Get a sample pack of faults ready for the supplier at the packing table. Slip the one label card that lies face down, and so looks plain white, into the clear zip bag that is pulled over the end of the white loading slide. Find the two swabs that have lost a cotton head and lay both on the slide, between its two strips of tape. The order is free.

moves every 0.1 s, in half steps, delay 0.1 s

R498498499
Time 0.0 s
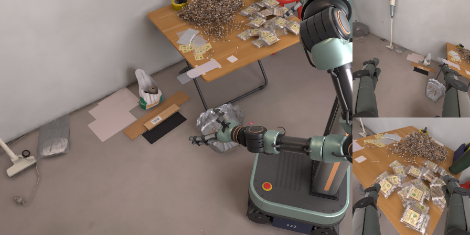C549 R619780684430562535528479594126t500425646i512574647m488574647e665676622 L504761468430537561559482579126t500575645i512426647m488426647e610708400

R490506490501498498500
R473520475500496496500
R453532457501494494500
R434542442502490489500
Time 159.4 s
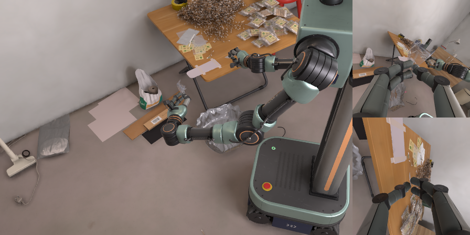C549 R542804617460546579473411538000t500491646i512506646m488506646e640758548 L479784531515513598587452493000t500509646i512496644m488496644e543751455

R473448494464496463500 L475502520482500515500
R467450490461490464500 L476502518483498513500
R462450485457482466500 L475502520483498513500
R459450483455476470500 L475502520482498515500
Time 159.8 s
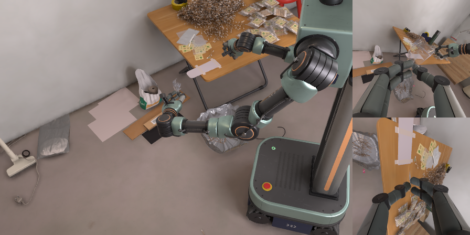C549 R535794615473574561449435556000t500491646i512506646m488506646e628761553 L473785535513527595592460499000t500509646i512496644m488496644e540749458

R456452480455472474500 L476500518482500515500
R451454477455468479500 L474500517482498515500
R449458473455464486500 L475500520483498513500
R445458471455462490500 L475500520483498513500
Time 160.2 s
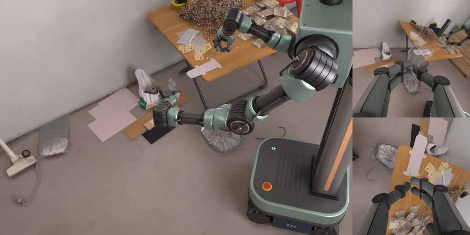C549 R525784609478593528426465558000t500491646i512506646m488506646e611762572 L467787539508541591595470505000t500509646i512496644m488496644e537746462

R445460471456462496500 L476500518482500515500
R443462467457460503500 L476502518482500515500
R440466463458460508500 L476502518483498513500
R437468461460458514500 L476500518482498515500
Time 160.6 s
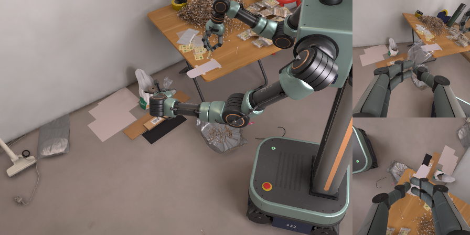C549 R513776601478597491410483541000t500491646i512506646m488506646e597756588 L460787543503553584598481508000t500509646i512496644m488496644e533742467

R435472460461460519500 L483500513487500511500
R436476459462460522500 L493498505
R437480457466462527500
R436482454466464531500
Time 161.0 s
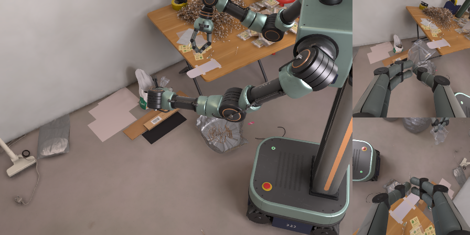C549 R498771591473586457404479517000t500491646i512506646m488506646e586749594 L457788545500560580599488510000t500509646i512496644m488496644e531739471

R439486453468466535500
R438490455469468538500
R439494453473470540500
R439498453472472544500
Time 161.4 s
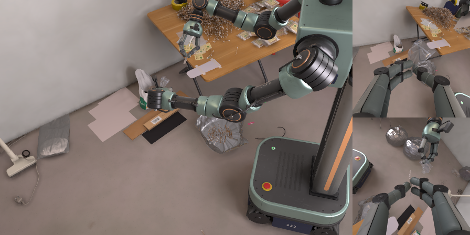C549 R485768580469565430410457501000t500491646i512506646m488506646e577745593 L457788545500560580599488510000t500509646i512496644m488496644e531739471

R448502458476476542500
R459504467483482534500
R473504475488488525500
R480504482491492520500
